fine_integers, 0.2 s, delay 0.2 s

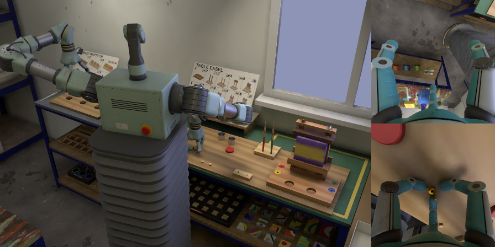R 416 -98 12, 1 1 -100, 12 -99 0, 30, tips 0 -23 133, 20 12 133, -19 11 132. L 243 461 440, 0 0 -100, 48 -88 0, 142, tips 0 82 147, 71 -41 147, -71 -41 147. Base. Camera -1136 -600 1131, 81 29 -50, 32 -95 -3
41575,-9779,1194,-31310,-1918,-87,3006,0,-2331,13262,2004,1182,13271,-1942,1140,13249,24312,46072,44037,30410,7713,-24,14210,0,8199,14658,7111,-4102,14653,-7107,-4099,14655,0,0,0

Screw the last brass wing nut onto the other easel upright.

41571,-9777,1156,-31310,-1920,-85,1884,0,-1731,13262,1604,882,13271,-1542,840,13249,24326,46082,44031,30414,7713,-26,14210,0,8201,14656,7112,-4102,14652,-7112,-4101,14653,0,-1,-1
